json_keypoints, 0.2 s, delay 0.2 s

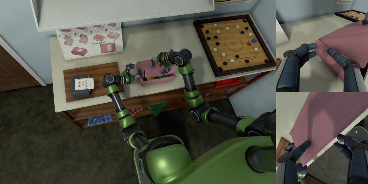R 599 6 917, 9 9 -99, -72 -68 -13, 63, tips 0 -38 146, 12 45 147, -12 38 147. L 660 136 850, 65 -66 -39, -71 -70 1, 27, tips 0 22 146, 12 -21 146, -12 -22 147. Base. Camera 110 354 1900, 34 -17 -93, -24 -97 9
{"right": {"points": [587.7, -4.1, 1036.1, 628.7, 34.7, 922.4, 569.0, -21.9, 911.8], "thumb": [0.0, -38.4, 146.0], "index": [11.5, 45.4, 147.3], "middle": [-11.5, 37.7, 147.3]}, "left": {"points": [582.1, 214.9, 896.6, 642.9, 119.7, 849.7, 676.2, 152.7, 849.4], "thumb": [0.0, 22.2, 145.6], "index": [11.5, -21.5, 146.3], "middle": [-11.5, -22.1, 146.6]}, "base": [0.0, 0.0, 0.000]}

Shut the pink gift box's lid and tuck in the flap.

{"right": {"points": [583.0, -17.2, 1023.5, 630.8, 29.0, 915.1, 571.5, -27.5, 897.3], "thumb": [0.0, -39.1, 147.3], "index": [11.5, 46.9, 148.9], "middle": [-11.5, 39.3, 148.5]}, "left": {"points": [582.1, 212.2, 890.4, 641.1, 116.2, 841.7, 677.9, 152.8, 841.7], "thumb": [0.0, 27.0, 147.2], "index": [11.5, -21.6, 146.1], "middle": [-11.5, -22.7, 146.6]}}
